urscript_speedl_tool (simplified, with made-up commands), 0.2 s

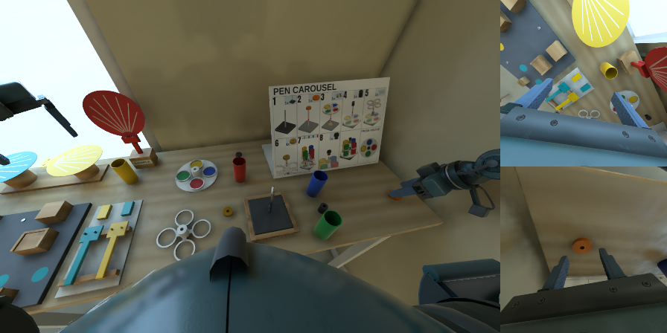R 473 433 306, -21 91 36, -86 1 -51, 57. L -470 236 290, 1 100 1, 64 -1 77, 110. Base. Head -5 47. Camera 469, 0 73 68, 100 0 0

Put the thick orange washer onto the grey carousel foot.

right: speedl(in_tool([0.034, 0.004, 0.066, 0.00, 0.00, 0.00]), a=5)
right: rq_move(123)
left: speedl(in_tool([0.000, 0.000, 0.000, 0.00, 0.00, 0.00]), a=5)
left: rq_move(0)
set_base([0.000, 0.000, 0.00])
set_head([0.00, 0.00])
